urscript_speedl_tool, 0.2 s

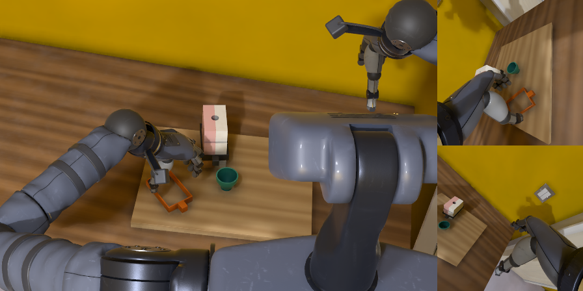R 286 795 950, 0 100 0, 5 0 100, 96, tips 15 -12 123, 21 106 124, 4 106 125, -13 107 122, -28 104 102. L -47 1080 972, -8 99 12, -85 0 -53, 75, tips 16 -2 124, 21 -92 125, 4 -92 125, -12 -90 122, -33 -114 95. Base. Camera 1961, 3 71 70, 100 -4 0

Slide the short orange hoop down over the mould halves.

speedl(in_tool([0.000, 0.000, 0.000, 0.00, 0.00, 0.00]), a=5) # right
rq_move(0) # right
set_thumb([0.000, 0.000, 0.000]) # right
set_index([0.000, 0.000, 0.000]) # right
set_middle([0.000, 0.000, 0.000]) # right
set_ring([0.000, 0.000, 0.000]) # right
set_little([0.000, 0.000, 0.000]) # right
speedl(in_tool([0.008, 0.001, 0.041, 0.00, 0.00, 0.00]), a=5) # left
rq_move(54) # left
set_thumb([0.000, 0.000, 0.000]) # left
set_index([0.000, 0.000, 0.000]) # left
set_middle([0.000, 0.000, 0.000]) # left
set_ring([0.000, 0.000, 0.000]) # left
set_little([0.000, 0.000, 0.000]) # left
set_base([0.000, 0.000, 0.00])
